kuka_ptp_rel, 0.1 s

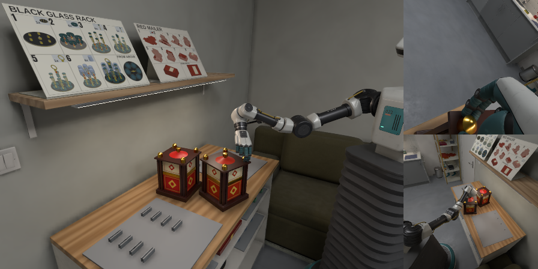R joints 60 15 52 47 -107 -76, 603 -271 239, 0 0 -100, 19 98 0, 20, tips 15 29 124, 24 63 126, 7 64 125, -10 40 66, -21 39 59. Torso joints 443. Base. Camera 1091 669 724, -25 -91 -33, -96 27 0

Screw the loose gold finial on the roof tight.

PTP_REL {A1 -0.12, A2 -0.01, A3 0.24, A4 0.06, A5 0.04, A6 0.26}
GRIP(3.6)
SET_middle({middle_x -0.4, middle_y -1.0, middle_z -0.5})
